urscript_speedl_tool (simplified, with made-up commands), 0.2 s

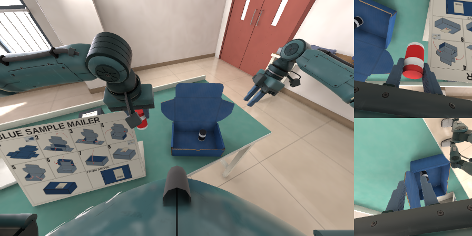R 315 329 423, -33 94 -2, -3 -3 -100, 30. L -120 276 281, -4 95 32, -99 0 -13, 35. Base. Head 0 46. Camera 565, 0 72 70, 100 0 0

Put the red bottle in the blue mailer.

right: speedl(in_tool([0.000, 0.000, 0.000, 0.00, 0.00, 0.00]), a=5)
right: rq_move(185)
left: speedl(in_tool([0.001, -0.257, 0.113, 0.07, -0.14, 0.12]), a=5)
left: rq_move(205)
set_base([0.000, 0.000, 0.00])
set_head([0.00, 0.00])
